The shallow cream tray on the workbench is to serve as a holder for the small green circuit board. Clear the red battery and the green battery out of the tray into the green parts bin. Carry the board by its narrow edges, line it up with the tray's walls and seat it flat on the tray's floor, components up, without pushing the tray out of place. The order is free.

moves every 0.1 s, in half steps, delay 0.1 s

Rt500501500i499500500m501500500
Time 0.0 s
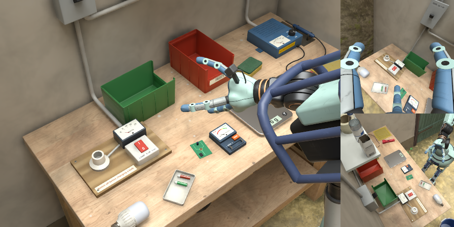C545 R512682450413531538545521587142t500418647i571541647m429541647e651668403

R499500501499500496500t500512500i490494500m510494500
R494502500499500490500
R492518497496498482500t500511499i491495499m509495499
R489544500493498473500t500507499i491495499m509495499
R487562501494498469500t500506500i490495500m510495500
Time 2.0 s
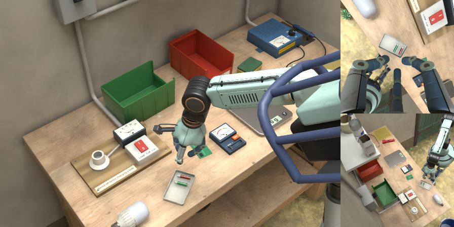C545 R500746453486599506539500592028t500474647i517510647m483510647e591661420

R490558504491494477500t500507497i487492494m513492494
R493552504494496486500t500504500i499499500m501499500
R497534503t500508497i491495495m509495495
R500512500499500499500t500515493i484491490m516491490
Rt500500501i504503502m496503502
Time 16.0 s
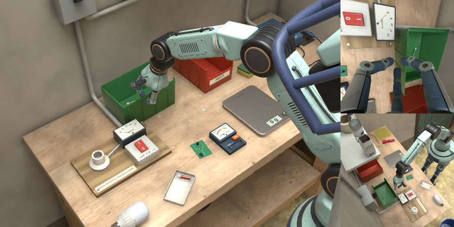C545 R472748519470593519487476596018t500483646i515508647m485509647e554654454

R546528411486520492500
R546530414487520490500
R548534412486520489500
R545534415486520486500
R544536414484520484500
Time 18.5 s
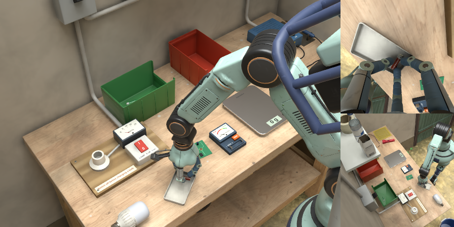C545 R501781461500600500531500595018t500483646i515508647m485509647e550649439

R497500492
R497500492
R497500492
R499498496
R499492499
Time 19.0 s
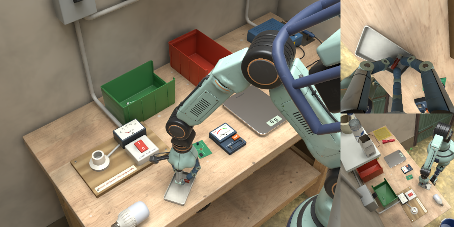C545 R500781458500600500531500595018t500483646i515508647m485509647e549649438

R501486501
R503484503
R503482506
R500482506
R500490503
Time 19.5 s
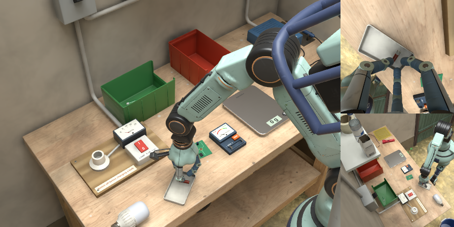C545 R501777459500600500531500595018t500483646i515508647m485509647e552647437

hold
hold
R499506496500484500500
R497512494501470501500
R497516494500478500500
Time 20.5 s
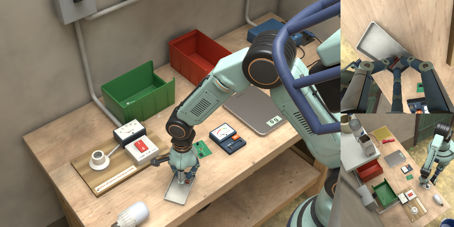C545 R500781458500600500516500599018t500483646i515508647m485509647e550649438

R500510500
R500508500
hold
hold
Rt500501500i497499499m503498499
Rt500505498i493496497m508496496
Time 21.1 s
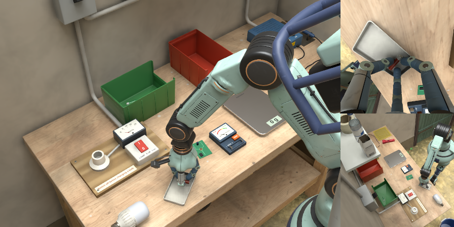C545 R500783458500600500516500599018t500483646i515508647m485508647e549650438

hold
Rt500505498i494496497m506497497
hold
R500496500
R500490500
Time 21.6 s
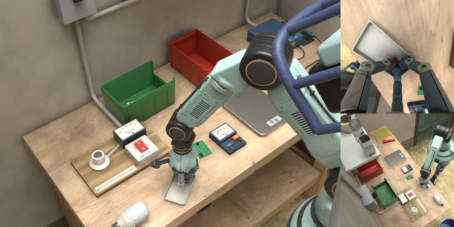C545 R500783458500600500516500599007t500485646i509507644m493505644e549650438

R500480500
R500472500
R500468500
R500472500
hold
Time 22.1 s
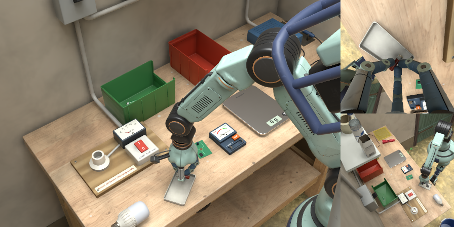C545 R500776458500600500516500599007t500485645i508506644m493506644e552647437

hold
R500500500
hold
R500490506
R496472516501498501500
R490460535506492506500
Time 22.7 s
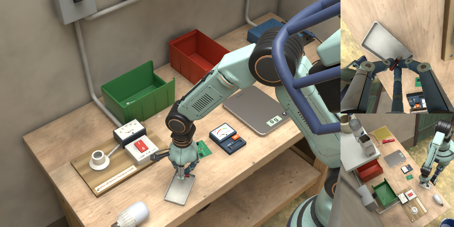C545 R500775458500600500516500599007t500485645i508506644m493506644e553646436

R486456559509488508500
R480456576510486510500
R478458588513484513500
R475462591514482514500
R472464593516482513500
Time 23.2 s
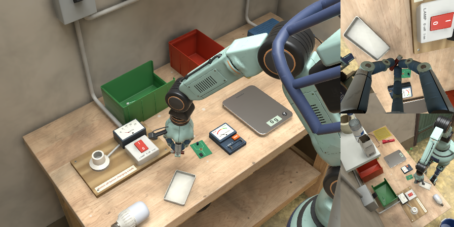C545 R496763475491599508505493600007t500485645i508506644m493506644e559643439

R472466591516484510500
R470468592516484507500
R468470592516482507500
R466470593516482504500
R466472593516484501500
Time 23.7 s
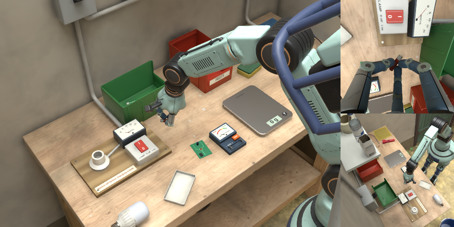C545 R487753501480596519490479597007t500485645i508506644m493506644e559646446

R465474595514486500500
R465478595513484499500
R465482595514484497500
R465492595513484496500
R463504596511484494500
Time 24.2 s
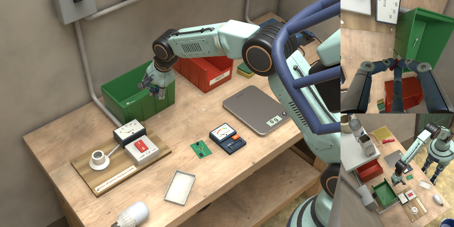C545 R478747528478594527475468591007t500485645i508506644m493506644e553657457

R463520593513486493500
R463536591514486494500
R468552581514486494500
R473568569511490494500
R479580550508494497500
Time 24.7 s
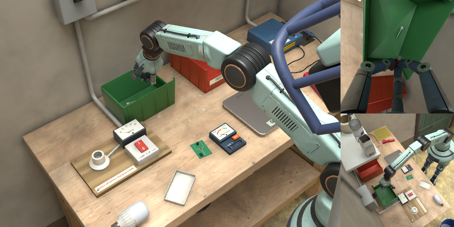C545 R469754552480592534460461583007t500485645i508506644m493506644e543683471

R487588527
R494578511
R497562506
R496546504
R497534503
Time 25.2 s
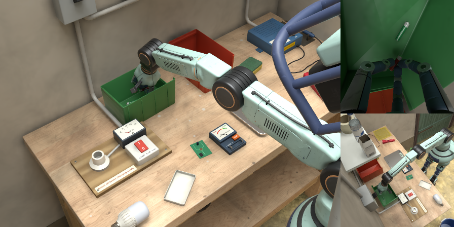C545 R466773560481591537457459580007t500485645i508506644m493506644e539705476

R499522501
R500516500
R500510500t500503499i499498500m500498500
Rt500501500i502500501m497500501
Rt500498501i506502502m494502502
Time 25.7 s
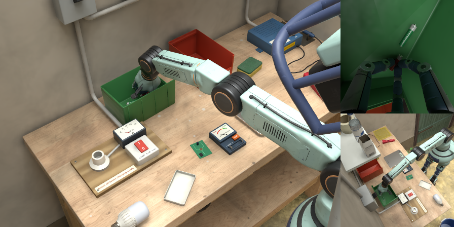C545 R466781560481591537457458580007t500485645i508506644m493506644e539710476

R500500500i507502502m493503503
Rt500498501m494503502
hold
hold
hold
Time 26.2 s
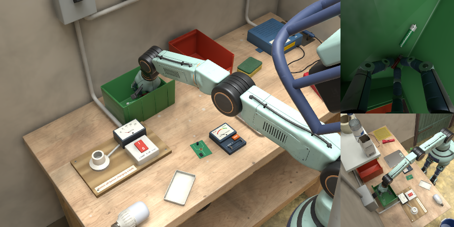C545 R466781560481591537457458580018t500483647i514508646m485509646e539710476

hold
hold
R500484500
R500464497
R503442494
R504426493
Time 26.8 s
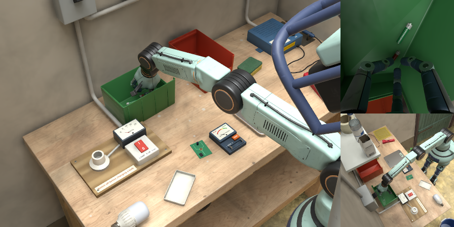C545 R466776560481591537457458580019t500483647i515508646m485509647e539707476

R506410492499498499500
R508406486497496500500t500494500i505503500m495502500
R523414466494490500500t500482500i515509500m485508500
R539430441490484499500t500471500i525515500m475514500
R551450424489480500500
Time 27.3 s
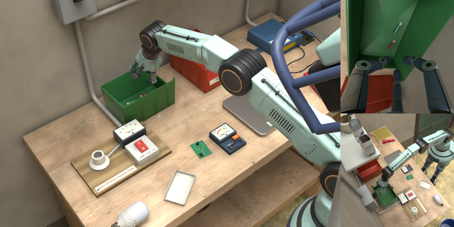C545 R470752554479592533453460579038t500472647i523513646m477513647e543687473

R554464418487478501500
R555474414486476503500
R556482412486476503500
R558490411486476503500
R558496414484478504500
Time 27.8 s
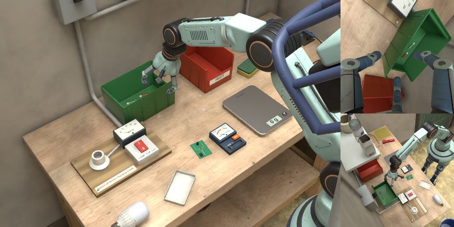C545 R484744530471594518438467571078t500453647i541523646m459523647e557656460

R558498414482478504500
R561500414479478504500
R562500418476478504500
R562498421476478504500
R561498425477480506500
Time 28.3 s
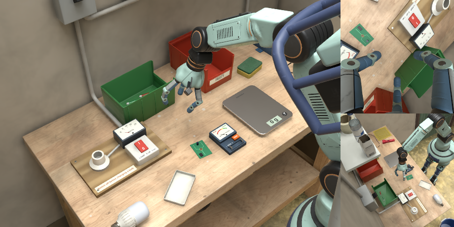C545 R501744506465594495425475562078t500453647i541524646m459523647e570643451

R555500431480484506500
R544504445487490504500
R531504460493494501500
R517502480
hold
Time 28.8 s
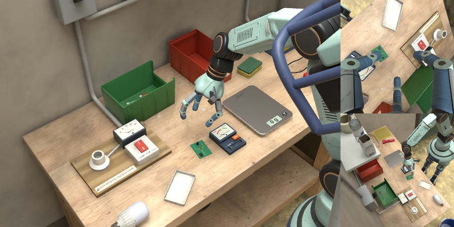C545 R513744491462591481420479556078t500453647i541524646m459523647e578637445

R500502500
hold
hold
R501510499e500510500
R503526497e501526499
R503540497499500499500e503544497
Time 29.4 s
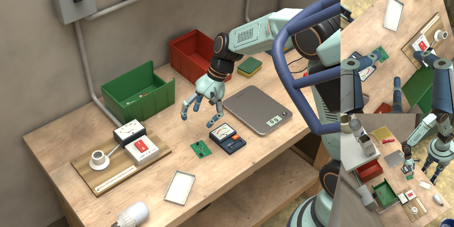C545 R513745490463591481420479556078t500453647i541524646m459523647e578637444

R501544499e503552497
R500548500e501554499
R497544503e503548497
R497540503e503544497
R499536501e503542497
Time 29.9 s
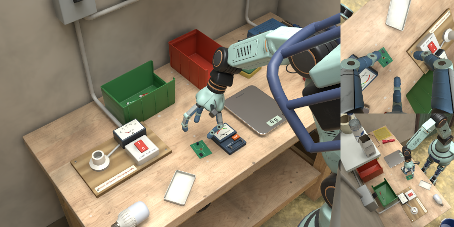C545 R514758490464591480420480556078t500453647i541524646m459523647e578650444

R499532501e504540496
R499536501e503540497
R499540501e501540499
R500538500e501540499
R500536500500500503500e501538499
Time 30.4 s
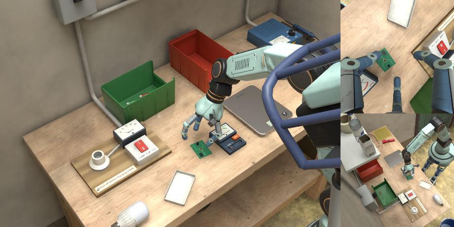C545 R513768490464591480420480556078t500453647i541524646m459523647e578662444

R499534501e501538499
R499526501e503536494
R500512500
hold
hold
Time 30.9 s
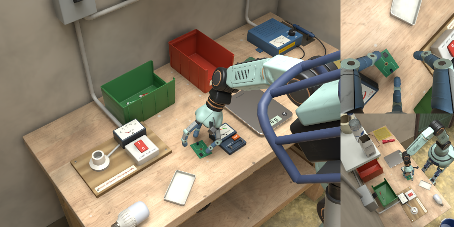C545 R513775490462591480420479556078t500453647i541524646m459523647e579671443

hold
hold
R500502500
R500506500
R501510499
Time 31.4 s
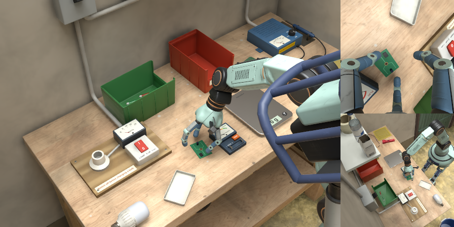C545 R513775490462591480420479556078t500453647i541524646m459523647e579671443

R501510499501502499500
R501510499
R503512497
R503512500
R501512501
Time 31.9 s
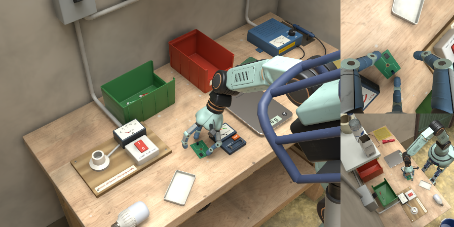C545 R514778490463591481420479557078t500453647i541524646m459523647e578671443

R500512500
R499512499
R500512500
R500512500501500501500
R500500500500500500500
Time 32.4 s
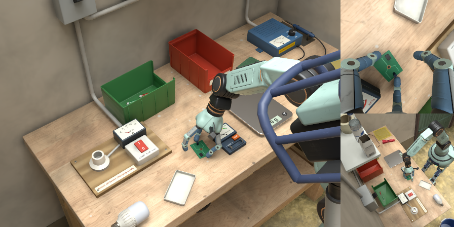C545 R514781490463591481420479557078t500453647i541524646m459523646e577672444

hold
hold
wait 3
Rt500501500i499499500m501500500
R500502500t500505500i496497500m504498500
R500504500
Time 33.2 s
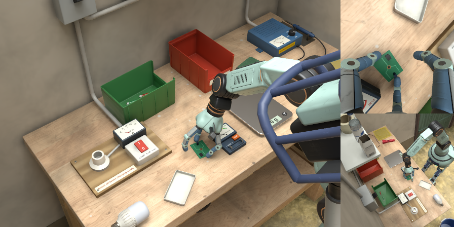C545 R514781490463591481420479557077t500454647i540523646m460523646e577672444

R500504500t500505500i496498500m504497500
Rt500505500i496498500m504497500
R500498500t500505500i496498500m504497500
R500492500t500501500i499500500m500499500
R500486500t500505499i495497499m506496499
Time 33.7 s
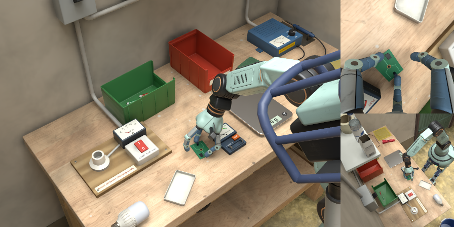C545 R514781490463591481420479557066t500460647i535520647m464522647e577672445

R500482500t500509497i490494497m511492497
R500476500t500512497i487492496m515490496
R500474500
R500482500i495497499
Rt500510498i500500501m510488497
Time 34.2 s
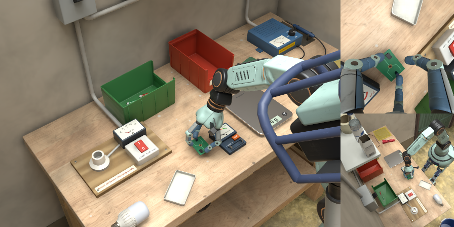C545 R514775490463591481420479557054t500461646i522513643m468525646e579670442

Rt500508499i503502502m507489498
Rt500506499i506504502m504491499
R500498497t500504499i507505502m501492499
R497486494503504500500t500503499i507504501m500494499
R493472487504512499500
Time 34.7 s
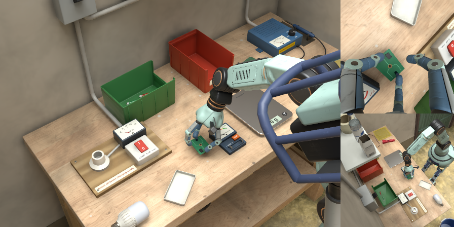C545 R514775490463591481420479557058t500460647i527516645m468524647e579670442

R490472476504520496500t500506499i499499500m506493499
R486478469504526496500t500510498i493496498m511490497
R482482465504532496500t500511497i491495497m513489496
R482482462507534496500
R482482459506534497500i497499500m510489497
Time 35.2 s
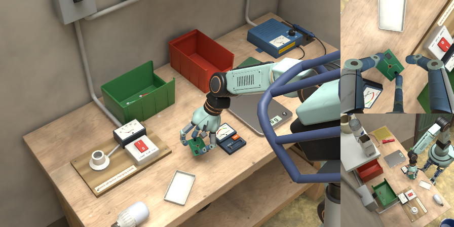C545 R510768483463593494435479573056t500461646i524514644m468525646e583665432

R480482458503534500500t500509498i501501501m508489497
R479488456503532503500t500508498i503502501m506489498
R477496455501532501500t500506499i504502501m505490498
R477502455499532501500t500505499i505502501m504491499
R476508456499530504500
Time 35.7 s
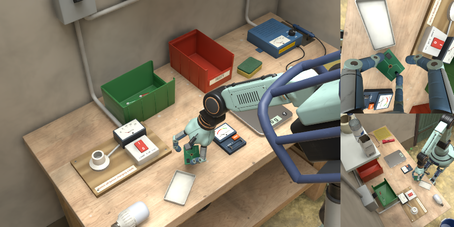C545 R504765471463592509461476589057t500461646i525515644m468525646e589662424

R477516455497528506500t500507498i501500500m506491498
R479518456496528504500t500508498i498499499m508490497
R479520456496526504500t500510498i495498499m510489497
R479522459496524504500t500511498i495497499m511488497
R482524465496520504500
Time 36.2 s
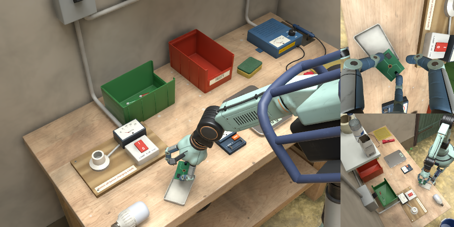C545 R497769459462591516486477596056t500460646i525514644m468525646e588662422

R486526472497516506500t500510498i499499500m509488497
R491528480499512504500t500508499i502501501m506490498
R496524490499506501500t500506499i505503502m503491499
R499516496t500505499i506504502m502492499
Rt500503499i507504501m500493499
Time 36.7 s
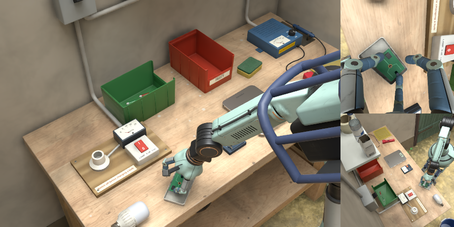C545 R494776453461590519497479598057t500460647i526515645m468524646e583663423

Rm500494499
Rt500505499i501501500m504493499
R499500501t500509498i495497498m509492497
R497504500500498500500t500508498i495497499m509492498
R496508499500494497500i497498499m507493498
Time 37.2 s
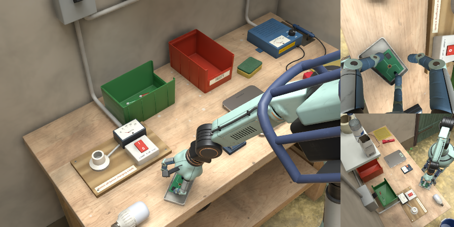C545 R494777453461590518497479598060t500460646i528516645m467523646e583663423

R497510500t500506499i501500501m505492499
R500510500500498500500i502501501m505492499
R501512499m504493499
R500512500t500505499
R500512500i501501500
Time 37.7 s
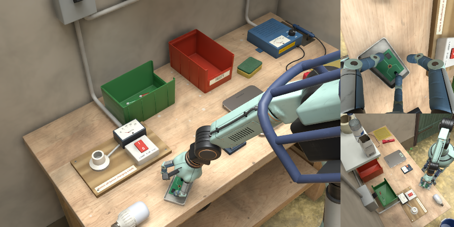C545 R494779453461591517494479598059t500460646i528516645m467524646e581664424

R500510500
R500500500i501501500
hold
hold
hold
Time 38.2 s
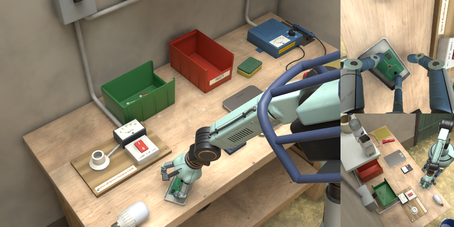C545 R494780453462591517494479598060t500460646i529517645m466524647e580665424

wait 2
R500498500
Rt500503500i502501500m503494499
R500496500t500499500i506503501m499497500
R500494500t500495500i510506501m495499500
R500494500t500494500i509505501m494500500
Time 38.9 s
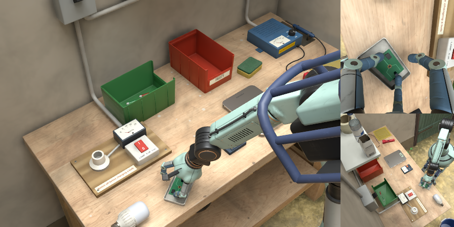C545 R494780453462591517494479598061t500460647i530517645m466523647e580664424

R500496500
R500492500
R500484500t500495500i505503500m495503500
R501472499t500492500i508504500m493504500
R504462499i507504500m494504500
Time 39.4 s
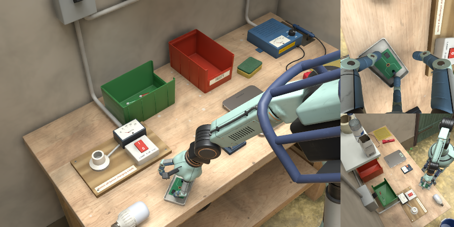C545 R494777453461591517494479598077t500453647i540523647m459523647e582664423

R508446497
R516432493
R525430489
R532436487
R532450487
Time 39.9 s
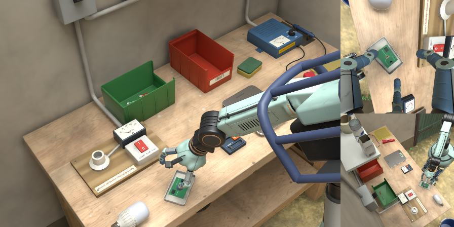C545 R497762451461591518494478597091t500446647i546527647m454527647e593660419

R527470490
R514486494
hold
hold
hold
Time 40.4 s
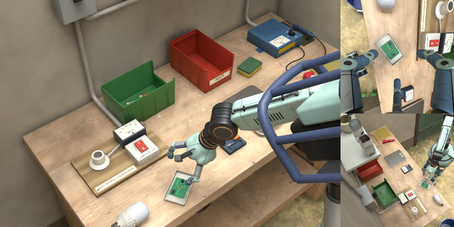C545 R503754449461591518494479597091t500446647i547527647m454527647e603659416

hold
hold
hold
hold
hold
